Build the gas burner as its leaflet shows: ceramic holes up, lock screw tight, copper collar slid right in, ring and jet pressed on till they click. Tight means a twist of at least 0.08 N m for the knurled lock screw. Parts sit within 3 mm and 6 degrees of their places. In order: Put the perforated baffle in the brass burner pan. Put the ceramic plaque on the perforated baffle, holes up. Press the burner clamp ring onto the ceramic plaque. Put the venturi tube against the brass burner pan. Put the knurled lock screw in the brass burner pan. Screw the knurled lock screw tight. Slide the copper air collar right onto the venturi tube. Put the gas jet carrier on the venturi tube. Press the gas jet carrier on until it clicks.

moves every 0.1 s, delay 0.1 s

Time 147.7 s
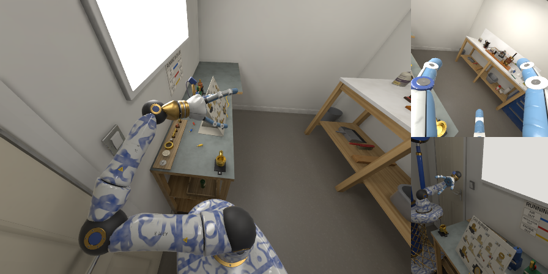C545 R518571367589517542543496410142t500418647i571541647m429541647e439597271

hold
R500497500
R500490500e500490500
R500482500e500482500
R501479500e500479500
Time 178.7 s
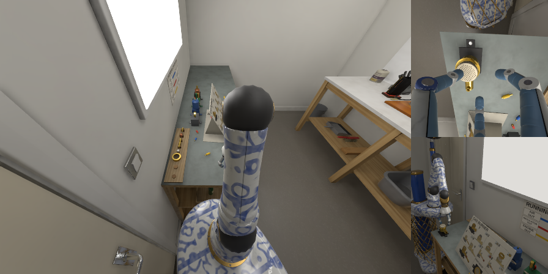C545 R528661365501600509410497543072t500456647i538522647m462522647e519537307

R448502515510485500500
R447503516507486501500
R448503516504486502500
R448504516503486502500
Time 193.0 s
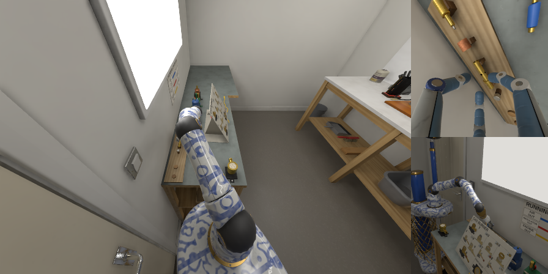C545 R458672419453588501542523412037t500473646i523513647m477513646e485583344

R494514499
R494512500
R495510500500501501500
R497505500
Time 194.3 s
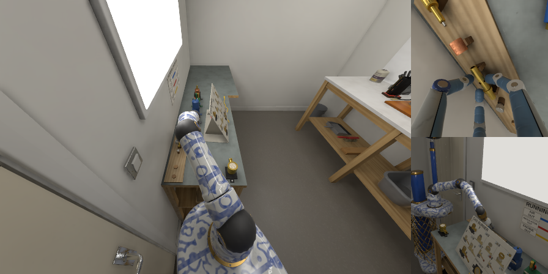C545 R455678419453588502541524412022t500482647i517510648m484509647e484586345

Rt500506500i500500499m506497499
Rt500505500m506497499
Rt500505500m505498500
Rt500506500m504498500
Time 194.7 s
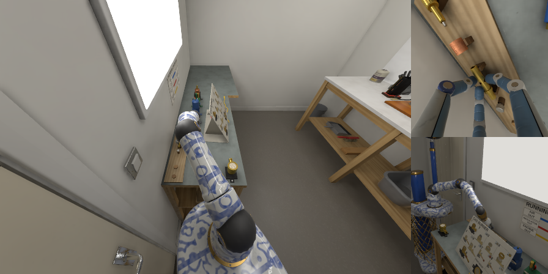C545 R455678419453588502541524412015t500488647i519511647m489506647e484586345

Rt500506500m500501500
Rt500506499
Rt500504497i494496497m505497497
Rt500508495i487493494m512493494
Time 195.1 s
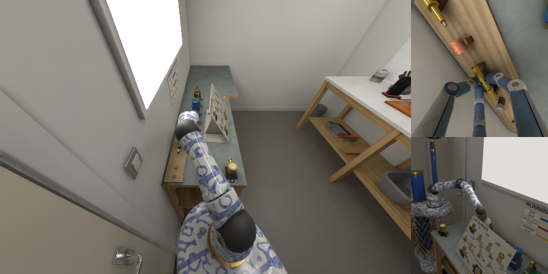C545 R455678419453588502541524412011t500492647i519511647m491505646e484586345

Rt500512492i482489490m517490490
Ri482489490
Rt500508496i487492494m509495495
hold
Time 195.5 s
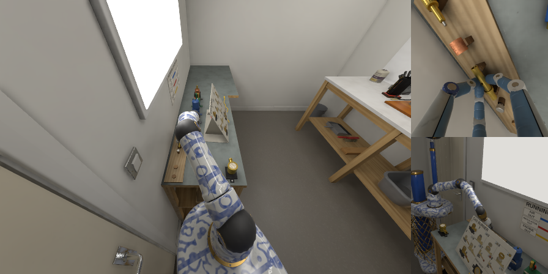C546 R455678419453588502541524412007t500493646i518511647m494503645e484586345

Rm509495494
hold
R501496500
R501491500
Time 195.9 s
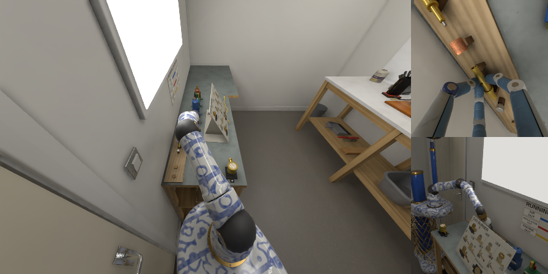C546 R455678419453588502541524412007t500493646i518511647m494503645e484586345

R506486496500499499500
R514484489501499497500
R523485481501498496500e497475485
R532490474500497494500t500509495i485491493m511495494
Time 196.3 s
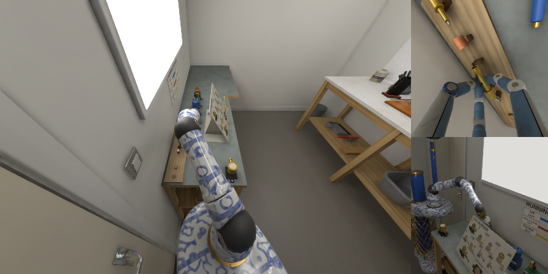C545 R461672414456590502543523413007t500493646i518511647m494503645e484578341

R539494471500497492500t500511494i484490492m513494492
R541496469501496492500t500512493i482489491m514493491
R543497470501496491500
R544497474500496491500
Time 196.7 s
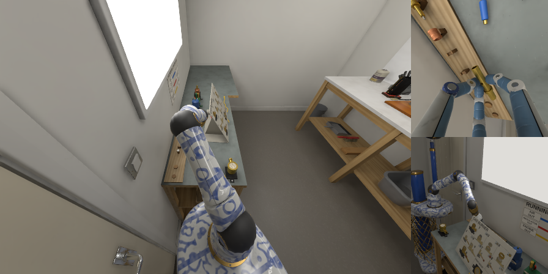C545 R479670401466594502549520415007t500493646i518511647m494502645e485566333

R546498478500497491500i483489490
R549498484499499491500
R550498489499500491500e504496500
R551499494499502491500e504500503
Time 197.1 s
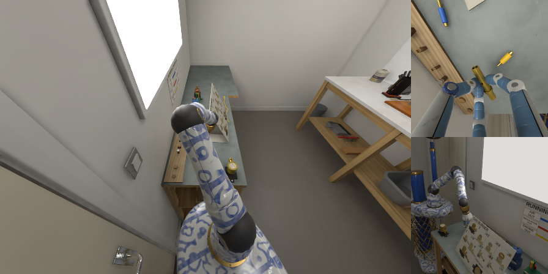C545 R501669393478598502553514416007t500493646i517511647m494502645e488561330

R551499499499503491500e507503507
R552499503499503492500e509506511
R551500505499503492500t500510494i486490492m512494492e510509513
R548501505499503491500t500508495i487491493m510495494
